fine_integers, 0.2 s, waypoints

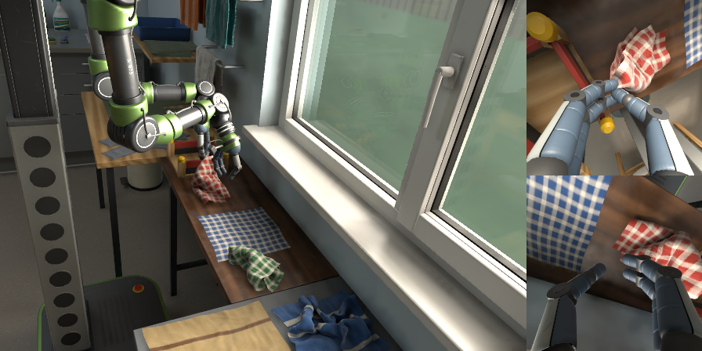R 440 -76 125, 0 0 -100, -47 88 0, 23, tips 0 -21 145, 12 20 147, -12 19 146. L 412 99 117, 2 -23 -97, -49 -85 20, 0, tips 0 5 143, 12 -3 146, -12 0 146. Base. Camera -39 -1247 822, 41 77 -48, 90 -42 10
43955,-7637,12541,7652,-30466,78,2309,0,-2061,14529,1151,1967,14652,-1151,1948,14631,41196,9930,11693,28228,-7298,1138,0,0,463,14349,1152,-276,14587,-1152,-29,14617,0,0,0

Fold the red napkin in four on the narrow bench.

45423,-4459,10541,5755,-30881,93,2280,0,-2089,14536,1152,1987,14705,-1152,2017,14664,40372,10531,11693,26807,-2954,1142,78,0,-2307,12495,1151,1991,13229,-1152,2313,13164,62,-20,-1
